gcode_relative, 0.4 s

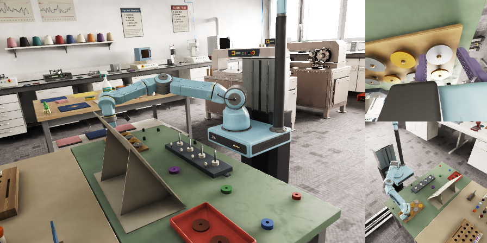R 666 -305 36, -1 0 -100, 0 -100 0, 55. Base. Camera 1000 1001 481, -49 -82 -29, -84 53 -8

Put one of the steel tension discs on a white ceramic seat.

G91 G1 X-0.1 Y-0.6 Z-1.2 A0.0 B0.0 C0.0 S39.4
